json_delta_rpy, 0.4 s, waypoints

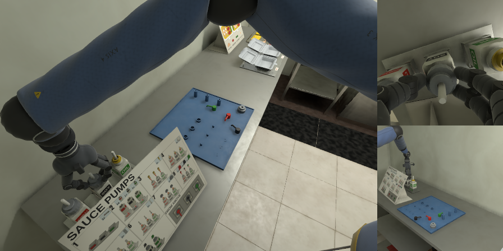R 904 92 142, 0 -1 -100, -36 -93 1, 39, tips 0 -32 177, 15 30 179, -15 29 178. Base. Camera 479 161 729, 35 -58 -74, -85 -52 1

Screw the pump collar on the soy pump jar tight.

{"arm": {"position": {"x": 1.6, "y": -1.5, "z": 0.1}, "rotation": {"roll": 0.0, "pitch": -0.2, "yaw": -49.0}, "grip": 0.15, "thumb": {"thumb_x": 0.0, "thumb_y": 12.0, "thumb_z": -4.0}, "index": {"index_x": 0.0, "index_y": -10.9, "index_z": -3.4}, "middle": {"middle_x": 0.0, "middle_y": -8.5, "middle_z": -2.0}}}
